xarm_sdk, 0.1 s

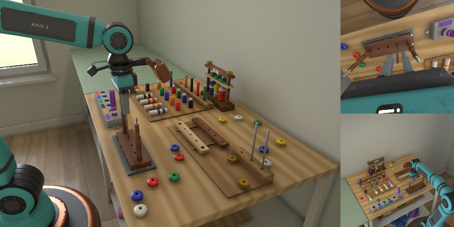R 422 -136 904, 0 0 -100, 20 98 0, 24. Base. Camera 134 -838 1258, 49 74 -45, 83 -56 -1
arm.set_servo_cartesian([422.0, -136.2, 903.7, -180.0, -0.1, 168.7])
arm.set_gripper_position(187)
base.move(0.0, 0.0, 0.0)

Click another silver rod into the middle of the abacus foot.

arm.set_servo_cartesian([424.7, -138.7, 941.8, -180.0, -0.1, 168.2])
base.move(-0.1, 0.2, 0.0)
